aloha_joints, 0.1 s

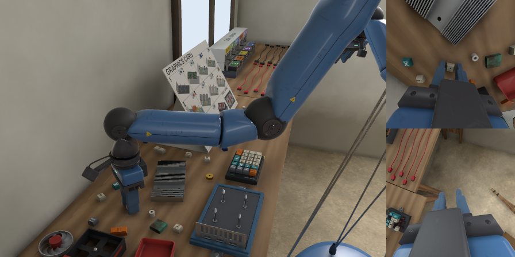R joints 29 -8 138 0 -95 0, 411 -398 191, 50 -27 -82, -48 -88 0, 28. L joints 56 21 75 0 -96 -155, 354 618 16, 0 0 -100, -99 16 0, 28. Torso joints 702. Base. Camera -238 895 564, 69 -56 -47, -63 -78 0
[0.973, 0.374, 1.307, 0.001, -1.680, -2.708, 0.29, 0.506, -0.146, 2.409, 0.004, -1.662, -0.007, 0.29, 0.702, 0.000, 0.000, 0.000]

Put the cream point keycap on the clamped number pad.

[0.973, 0.374, 1.307, 0.001, -1.681, -2.708, 0.13, 0.506, -0.146, 2.410, 0.004, -1.662, -0.007, 0.29, 0.702, 0.000, 0.000, 0.000]
